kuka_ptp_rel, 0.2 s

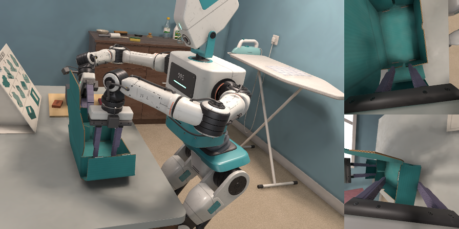R joints 85 53 -82 102 -65 57 -133, 489 -87 98, 11 70 -71, -5 -71 -71, 112. L joints 96 41 -86 92 96 -92 -44, 506 189 85, 5 -9 -100, -99 9 -5, 48. Torso joints 199. Base. Camera 816 1096 625, -48 -80 -37, -88 46 14

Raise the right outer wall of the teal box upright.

R: PTP_REL {A1 1.74, A2 0.09, A3 -0.92, A4 3.87, A5 -5.56, A6 -3.89, A7 7.01}
R: GRIP(112.0)
L: GRIP(49.5)
